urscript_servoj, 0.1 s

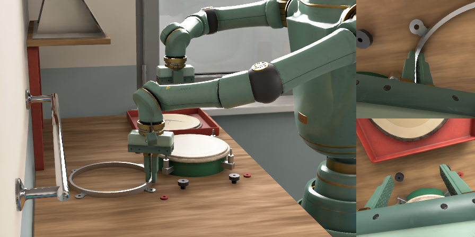R joints 88 46 -87 106 -134 105 116, 489 -215 120, 0 -1 -100, -100 -1 0, 86. L joints 79 11 -81 47 99 -95 -46, 623 123 18, 0 0 -100, 93 -37 0, 5. Torso joints 255. Base. Camera 859 1525 583, -20 -94 -28, -98 21 0
servoj([1.5388, 0.8103, -1.5148, 1.8572, -2.3347, 1.8347, 2.0299]) # right
rq_move(56) # right
servoj([1.3818, 0.1834, -1.4058, 0.8269, 1.7237, -1.6495, -0.8063]) # left
rq_move(244) # left
set_torso([0.255])
set_base([0.000, 0.000, 0.0000])

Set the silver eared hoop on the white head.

servoj([1.3822, 0.1871, -1.4066, 0.8356, 1.7206, -1.6477, -0.8021]) # left
rq_move(255) # left
set_base([0.000, 0.000, -0.0004])
